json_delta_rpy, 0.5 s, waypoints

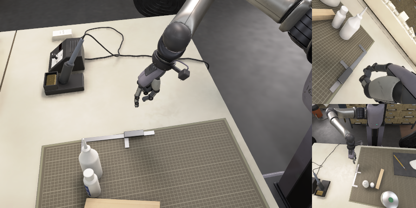R 510 -153 146, -21 2 -98, 97 -10 -21, 0, tips 28 65 79, 24 92 102, 5 34 54, -9 32 49. Camera 618 443 726, -13 -70 -71, -98 19 0

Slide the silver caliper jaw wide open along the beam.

{"done": true}
